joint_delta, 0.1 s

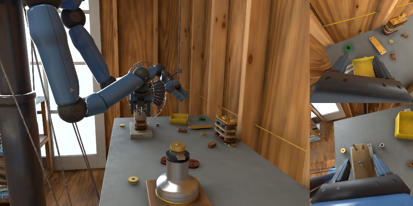R joints -34 5 110 28 -92 132, 387 121 967, 1 57 -82, 100 -1 0, 66. L joints 20 20 89 38 -82 126, 652 281 997, 58 -43 -69, -61 -79 -2, 70. Torso joints 747. Base. Camera 312 -972 1227, 13 97 -20, 99 -14 0

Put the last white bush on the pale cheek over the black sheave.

R500524531503451524472 L500500499500500500500 B500500500
